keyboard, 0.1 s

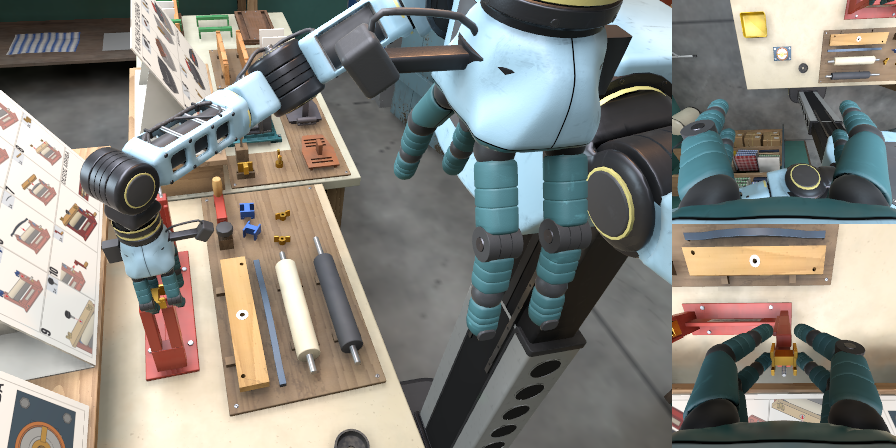R -209 631 489, 9 100 3, 26 0 -96, 21, tips 19 -19 131, 19 18 131, -19 20 131, -19 -20 132. L 98 218 232, 0 100 0, -22 0 98, 112, tips 19 66 131, 19 -66 131, -19 -66 131, -19 66 131. Base. Camera 1636, 5 69 72, 100 -7 0

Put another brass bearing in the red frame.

R> f5
